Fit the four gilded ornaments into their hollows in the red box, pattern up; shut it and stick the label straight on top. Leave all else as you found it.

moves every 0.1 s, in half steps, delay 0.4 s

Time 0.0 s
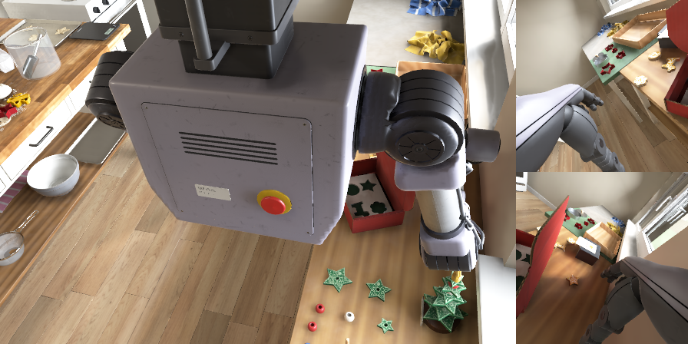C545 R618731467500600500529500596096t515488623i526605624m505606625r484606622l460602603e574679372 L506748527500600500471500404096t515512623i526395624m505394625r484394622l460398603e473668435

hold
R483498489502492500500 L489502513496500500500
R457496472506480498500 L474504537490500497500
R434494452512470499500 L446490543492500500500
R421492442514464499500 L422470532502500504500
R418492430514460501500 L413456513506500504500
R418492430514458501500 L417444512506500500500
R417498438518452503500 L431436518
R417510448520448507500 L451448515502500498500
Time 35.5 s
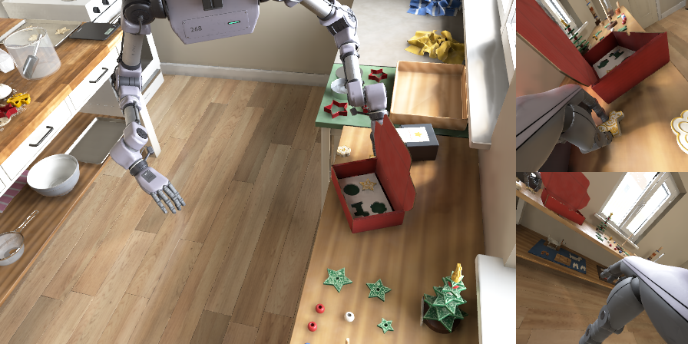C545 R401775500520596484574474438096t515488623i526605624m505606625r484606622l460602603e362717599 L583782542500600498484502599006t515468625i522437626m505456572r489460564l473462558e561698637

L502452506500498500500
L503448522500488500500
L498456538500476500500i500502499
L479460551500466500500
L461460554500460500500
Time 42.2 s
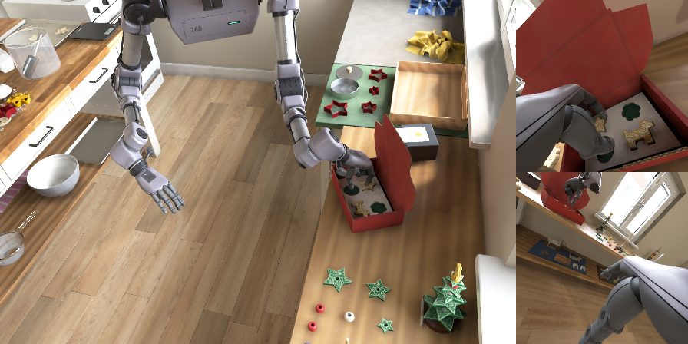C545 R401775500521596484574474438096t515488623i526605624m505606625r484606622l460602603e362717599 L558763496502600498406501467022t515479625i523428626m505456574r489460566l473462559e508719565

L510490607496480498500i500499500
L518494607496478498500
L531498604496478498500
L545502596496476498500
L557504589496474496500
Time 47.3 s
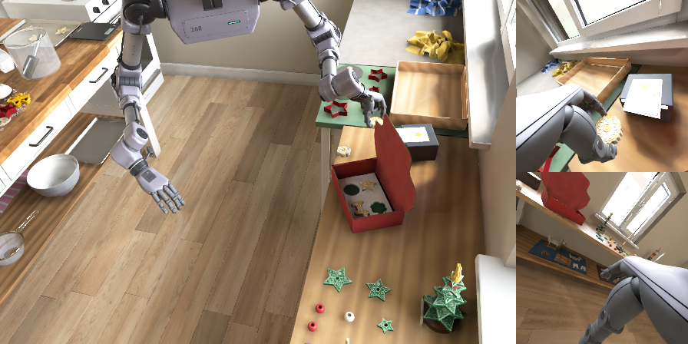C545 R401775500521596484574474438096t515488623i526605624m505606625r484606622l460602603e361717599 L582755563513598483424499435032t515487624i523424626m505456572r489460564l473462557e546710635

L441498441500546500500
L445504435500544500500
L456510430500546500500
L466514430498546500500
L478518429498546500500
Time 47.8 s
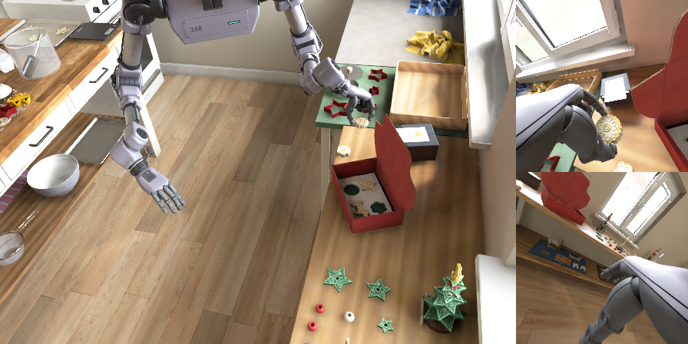C545 R401775500520597484574474438096t515488623i526605624m505606625r484606622l460602603e362717599 L565747551504598480404499474031t515486624i523424626m505456572r489460564l473462557e523719632

L484520429500546500500
L492524425500546500500
L498526422498546502500
L502528418498546502500
L504528420500546500500
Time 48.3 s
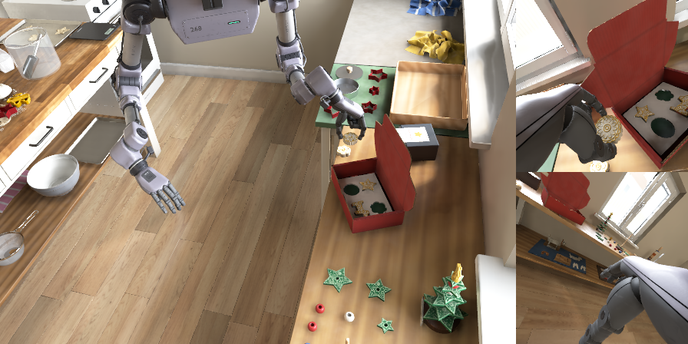C545 R401775500520597484574474438096t515488623i526605624m505606625r484606622l460602603e362717599 L557750535497598480401499510031t515486624i523424626m505456572r489460564l473462557e512724624

L502526432500544500500
L501524446498540500500
L502528456498528502500
L502534466500514502500
L501542478
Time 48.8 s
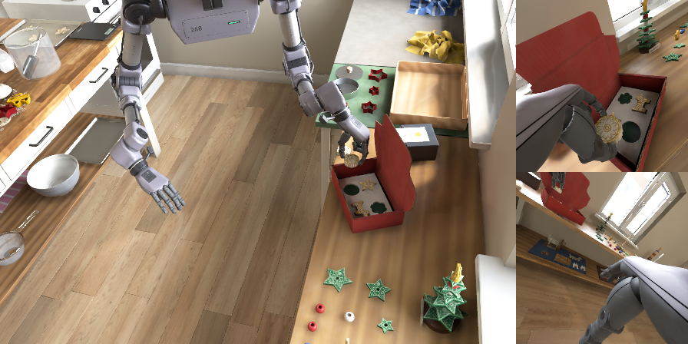C545 R401775500520596483574474438096t515488623i526605624m505606625r484606622l460602603e362717599 L556757515489598483413499549031t515486624i523424626m505456572r489460564l473462557e518725614

L500542492
L500528502
L500510502
hold
Lt501497500i500503499
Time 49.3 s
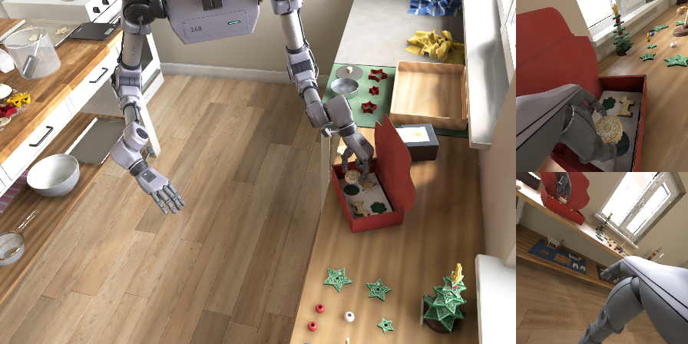C545 R401775500520596483574474438096t515488623i526605624m505606625r484606622l460602603e362717599 L556766505486598485423498563031t515486624i523424626m505456572r489460564l473462557e521726607

L500502500
L500522502
L500540502t500498500i500502500
L498542502
L498528500
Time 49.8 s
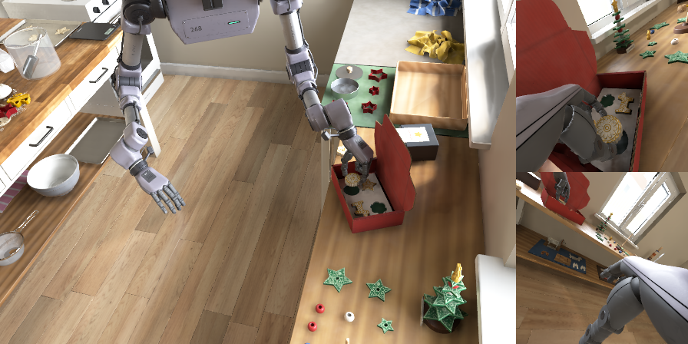C545 R401775500520596484574474438096t515488623i526605624m505606625r484606622l460602603e362717599 L556768506486598485422498563030t515486624i523425625m505456572r489460564l473462557e520726607

L500518500
L502516500
L500516502
L500516500
hold
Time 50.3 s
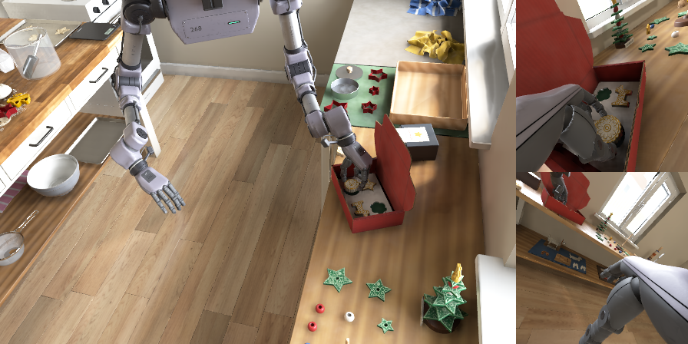C545 R401775500520597484574474438096t515488623i526605624m505606625r484606622l460602603e362717599 L556776506485598485422498563030t515486624i523425626m505456572r489460564l473462557e519726607

hold
hold
Lt500499500i500501500
Lt500501500i500499500
hold
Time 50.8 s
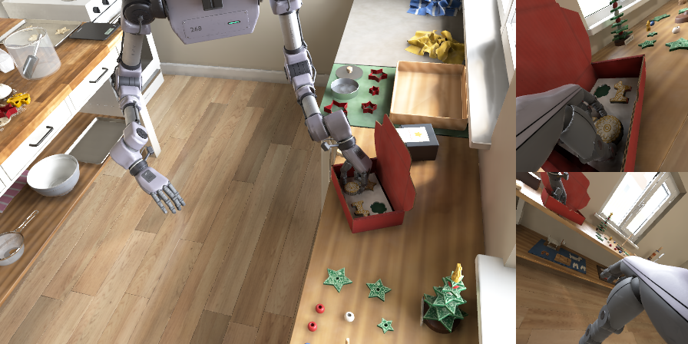C545 R401775500520596484574474438096t515488623i526605624m505606625r484606622l460602603e362717599 L556779506486598485422498563030t515486624i523425626m505456572r489460564l473462557e519726607

Lt500501500i500499500
Lt500501500i500499500
Lt500502500i500499500
Lt500505500i500495500
Li500494500m500500501r500500501l500500501
Lt500502500
Lt500499500l500500502
Lm500500501r500500501
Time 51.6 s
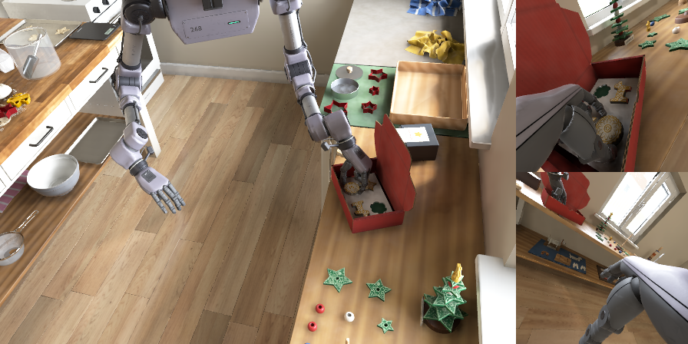C545 R401775500520596484574474438096t515488623i526605624m505606625r484606622l460602603e362717599 L556779506486598485422498563034t515488624i523423626m505456572r489460564l473462557e519726607

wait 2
L500474500
L500444502t500502500i500498500
L500428508500500498500
L499428520502500496500
L493436548511500491500
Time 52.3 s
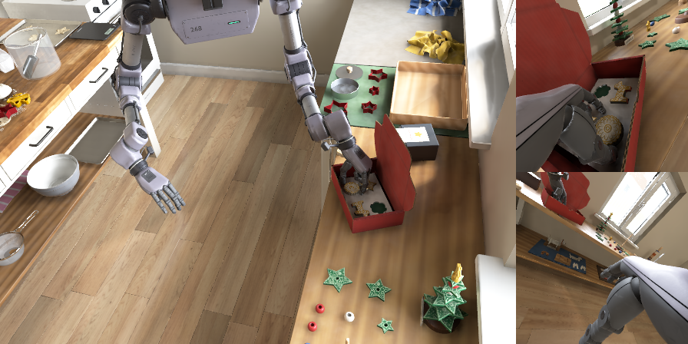C545 R401775500520596484574474438096t515488623i526605624m505606625r484606622l460602603e362717599 L556779506486598485422498563038t515490624i524417626m505456574r489460566l473462560e519726607

L492446574519500483500
L495468594523502477500
L501490598525502475500
L505508604527502473500
L503520602525500473500
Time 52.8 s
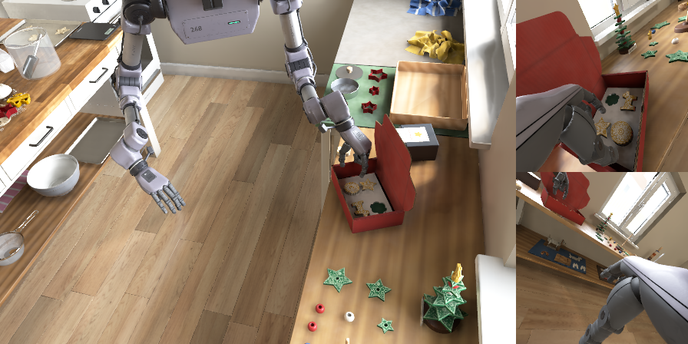C545 R401775500521596484574474438096t515488623i526605624m505606625r484606622l460602603e362717599 L555760515493599491422500563041t515492624i524415626m505456574r489460566l473462560e518725613

L497530600525500473500
L491536594525502473500
L490534576523502477500
L491526554517502483500
L497514528509500490500
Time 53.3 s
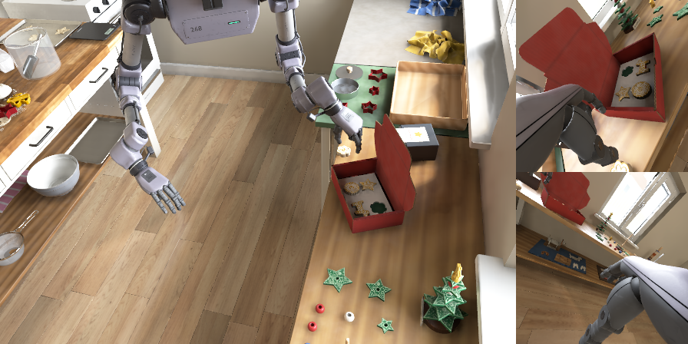C545 R401775500520597484574474438096t515488623i526605624m505606625r484606622l460602603e362717599 L556761539513599511423503564041t515492624i524415626m505456574r489460566l473462560e511723627

L499504510
hold
hold
L500526500
L500548500
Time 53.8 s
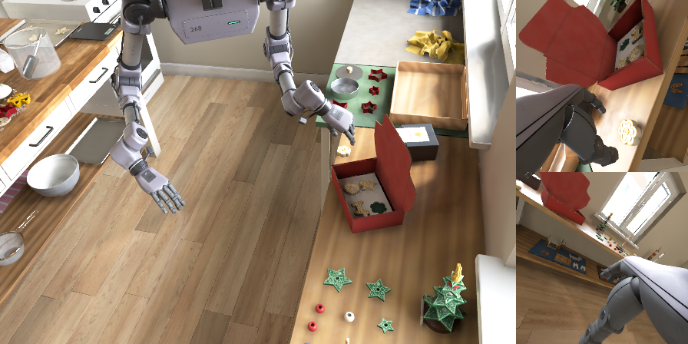C545 R401775500520597484574474438096t515488623i526605624m505606625r484606622l460602603e362717599 L555767555528593525424506565041t515492624i524415626m505456574r489460566l473462560e500719637

L500554500
L500544498
L500536498
L500532500
L500518500
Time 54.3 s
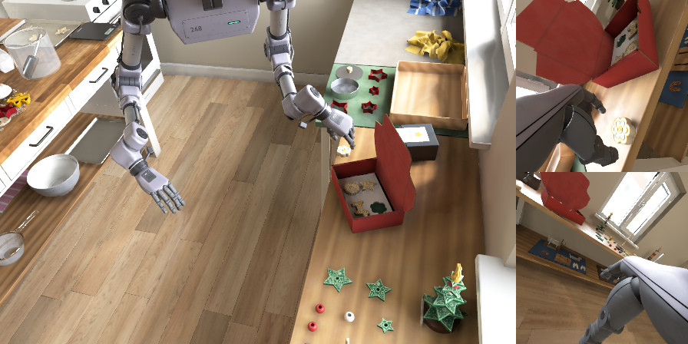C545 R401775500520596484574474438096t515488623i526605624m505606625r484606622l460602603e362717599 L555774555528593525424505565041t515492624i524415626m505456574r489460566l473462560e501719637

L500506500
hold
Lt501498500i500503500
Lt500496500i499505500
hold
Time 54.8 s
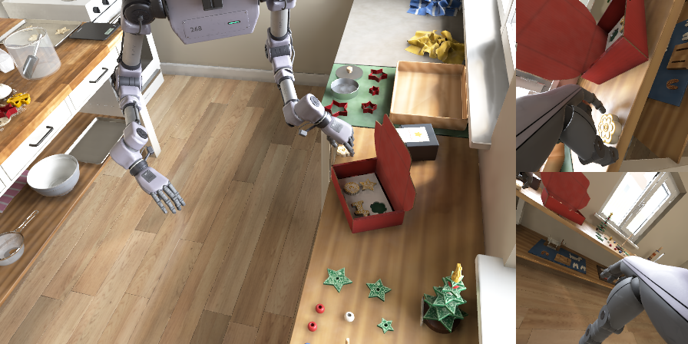C545 R401775500520596484574474438096t515488623i526605624m505606625r484606622l460602603e362717599 L555781555528593525424505565041t515492624i524415626m505456574r489460566l473462560e502719635

Lt500497500i500505500
Lt500497500i499505500
Li499505500
Lt500497500i500502500
Lt501500500
Lm500500499r500500499l500500499
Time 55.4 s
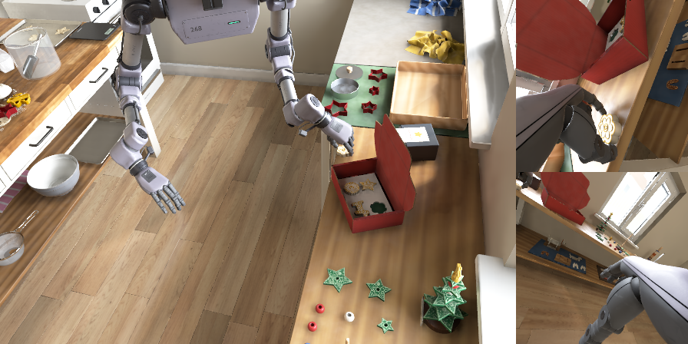C545 R401775500520596484574474438096t515488623i526605624m505606625r484606622l460602603e362717599 L555781555528593525424505565034t515488624i523422626m505456574r489460566l473462560e502719635

hold
Lt500498500i500503500m500500498
Lt499498500r500500499l500500499
hold
L500486500
L502462498
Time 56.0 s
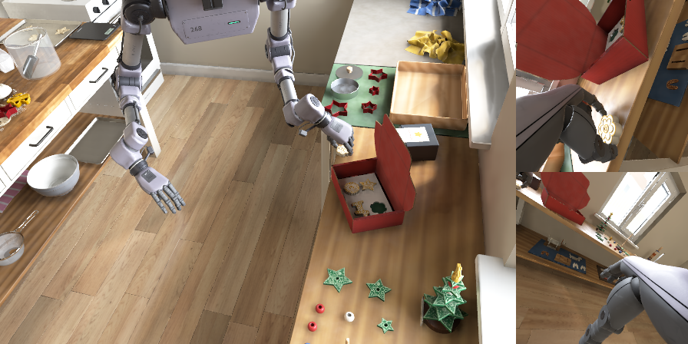C545 R401775500520596484574474438096t515488623i526605624m505606625r484606622l460602603e362717599 L555781555528593525424505565033t515488625i523423626m505456573r489460565l473462559e502719635

L503444486500502500500
L506440468500506500500
L509442444500512500500
L514442427500516500500t501498500
L517444413500518500500
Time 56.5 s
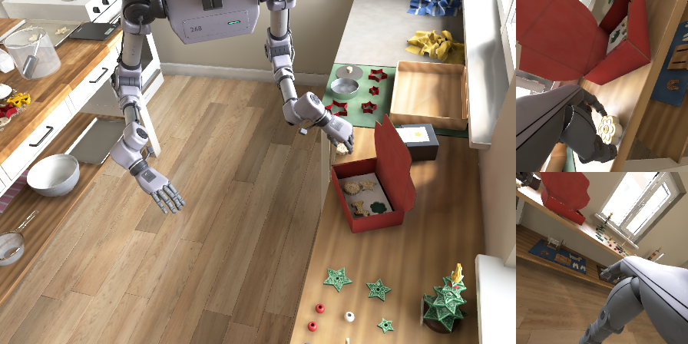C545 R401775500520596484574474438096t515488623i526605624m505606625r484606622l460602603e362717599 L555778555528593525424505565032t514488625i523425626m505456572r489460564l473462558e502719636

L517450407500520500500
L515458401500520500500t500498500
L517470401500520500500
L519484399500522500500
L521496397500524500500
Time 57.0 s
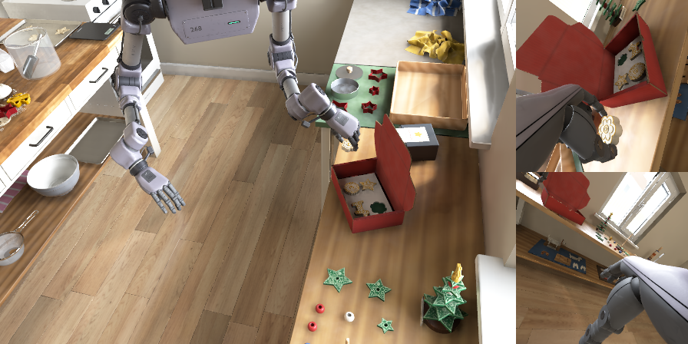C545 R401775500520596484574474438096t515488623i526605624m505606625r484606622l460602603e362717599 L558763540530593522432505573032t515488625i523425626m505456572r489460564l473462558e504723625

L523504397498526500500
L527508397498526500500
L531512402498528500500
L535514402498532500500
L535518414498528500500
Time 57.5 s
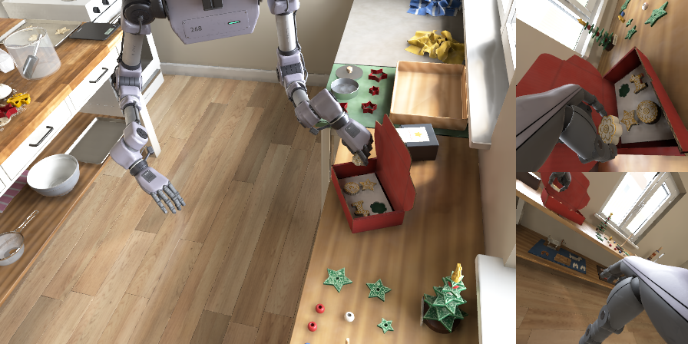C545 R401775500520596483574474438096t515488623i526605624m505606625r484606622l460602603e362717599 L563756514534593516447504585032t515487625i523425626m505456572r489460564l473462558e512727603

L527524437498520500500
L516534461500514500500
L507542482
L500536496
L498520502498500500500
